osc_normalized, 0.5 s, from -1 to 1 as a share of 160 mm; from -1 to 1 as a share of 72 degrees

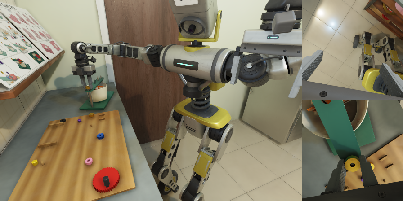R 347 -481 147, 0 1 -100, -63 77 1, 27. L 194 282 309, 0 0 -100, 0 -100 0, 110. Base. Camera 613 359 441, -59 -67 -44, -74 67 -3

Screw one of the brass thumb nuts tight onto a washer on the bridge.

[-0.001, 0.004, -0.001, 0.000, -0.005, -0.108, 0.24, 0.000, 0.000, 0.000, 0.000, 0.000, 0.000, -1.00, 0.000, 0.000, 0.000]
